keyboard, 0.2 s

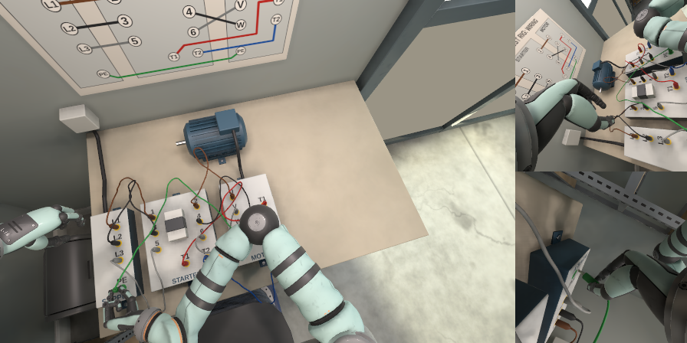R -303 684 -76, -52 38 76, -84 -10 -53, 1, tips 18 29 104, 13 48 106, 5 38 53. L -310 483 49, 0 100 0, -59 0 -81, 10, tips 13 -23 104, 13 -55 106, 6 -37 62. Base. Camera 781, 6 94 33, 100 -6 0

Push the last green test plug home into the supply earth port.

R> r7 s1 x1 L> x1
